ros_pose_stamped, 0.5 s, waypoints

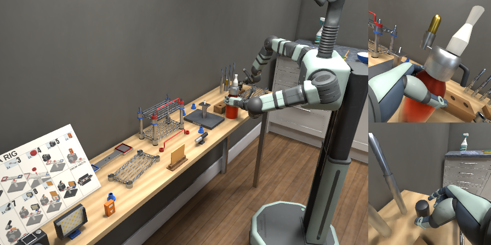R 399 -715 48, 70 -34 -63, -45 -89 -1, 34, tips 12 7 105, 12 71 106, 5 36 62, -8 34 55. L 450 -267 120, 14 -95 -27, -99 -14 -1, 70, tips 13 2 105, 17 -82 106, 3 -79 107, -10 -81 104. Base. Camera 428 1490 914, 16 -86 -49, -98 -18 1
right_pose: {position: {x: 0.3988, y: -0.7149, z: 0.0485}, orientation: {x: 0.878, y: -0.212, z: 0.420, w: 0.094}}
right_gripper: {position: 0.0344}
right_thumb: {thumb_x: 0.0121, thumb_y: 0.0069, thumb_z: 0.1047}
right_index: {index_x: 0.0124, index_y: 0.0714, index_z: 0.1055}
right_middle: {middle_x: 0.0055, middle_y: 0.0364, middle_z: 0.0620}
right_ring: {ring_x: -0.0083, ring_y: 0.0338, ring_z: 0.0551}
left_pose: {position: {x: 0.4499, y: -0.2666, z: 0.1198}, orientation: {x: 0.599, y: -0.525, z: 0.459, w: 0.395}}
left_gripper: {position: 0.0697}
left_thumb: {thumb_x: 0.0134, thumb_y: 0.0021, thumb_z: 0.1050}
left_index: {index_x: 0.0173, index_y: -0.0818, index_z: 0.1063}
left_middle: {middle_x: 0.0031, middle_y: -0.0786, middle_z: 0.1069}
left_ring: {ring_x: -0.0101, ring_y: -0.0814, ring_z: 0.1038}
base: {forward: 0.0000, left: 0.0000, turn_left: 0.000}

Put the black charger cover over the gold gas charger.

right_pose: {position: {x: 0.3891, y: -0.7110, z: 0.0736}, orientation: {x: 0.963, y: -0.032, z: 0.259, w: 0.060}}
right_thumb: {thumb_x: 0.0122, thumb_y: 0.0069, thumb_z: 0.1047}
right_index: {index_x: 0.0121, index_y: 0.0717, index_z: 0.1055}
right_middle: {middle_x: 0.0055, middle_y: 0.0371, middle_z: 0.0624}
right_ring: {ring_x: -0.0083, ring_y: 0.0341, ring_z: 0.0548}
left_pose: {position: {x: 0.4500, y: -0.2665, z: 0.1194}, orientation: {x: 0.599, y: -0.524, z: 0.459, w: 0.395}}
left_gripper: {position: 0.0544}
left_thumb: {thumb_x: 0.0123, thumb_y: -0.0338, thumb_z: 0.1040}
left_index: {index_x: 0.0167, index_y: -0.0682, index_z: 0.1084}
left_middle: {middle_x: 0.0043, middle_y: -0.0635, middle_z: 0.1050}
left_ring: {ring_x: -0.0096, ring_y: -0.0717, ring_z: 0.1046}
base: {forward: 0.0000, left: -0.0001, turn_left: 0.000}
